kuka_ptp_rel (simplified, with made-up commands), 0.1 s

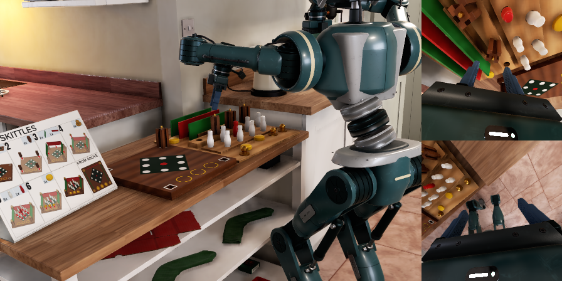R joints 119 41 -93 109 -64 99 -111, 389 -150 1048, 0 0 -100, 0 -100 0, 110. L joints 99 44 -103 98 -97 90 -58, 498 253 874, 9 24 -97, -93 37 0, 54. Torso joints 308. Base. Camera -1104 1080 1295, 85 -43 -30, -46 -89 -4

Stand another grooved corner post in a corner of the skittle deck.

R: PTP_REL {A1 -0.01, A2 -0.07, A3 -0.01, A4 -0.08, A5 0.00, A6 0.01, A7 -0.02}
L: PTP_REL {A1 -1.40, A2 -0.17, A3 -0.52, A4 -0.21, A5 -1.13, A6 -1.30, A7 0.38}
